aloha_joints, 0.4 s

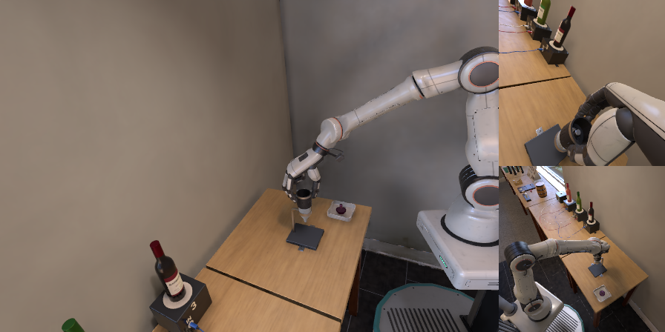R joints 21 6 115 26 34 -62, 611 -122 230, 0 0 -100, 99 12 0, 49, tips 20 28 177, 34 99 178, 9 98 178, -14 61 79, -31 59 72. Torso joints 555. Base. Camera 616 761 880, 18 -86 -48, -98 -12 -16
[0.362, 0.112, 2.009, 0.457, 0.590, -1.088, 0.36, 0.020, 0.028, 0.177, 0.034, 0.099, 0.178, 0.009, 0.098, 0.178, -0.014, 0.061, 0.079, -0.031, 0.059, 0.072, 0.555, 0.000, 0.000, 0.000]

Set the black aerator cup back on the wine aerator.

[0.270, 0.063, 2.074, 0.017, 0.422, -0.292, 0.26, 0.026, 0.068, 0.166, 0.031, 0.079, 0.172, 0.008, 0.078, 0.171, -0.015, 0.061, 0.079, -0.030, 0.059, 0.073, 0.555, 0.000, 0.000, 0.000]
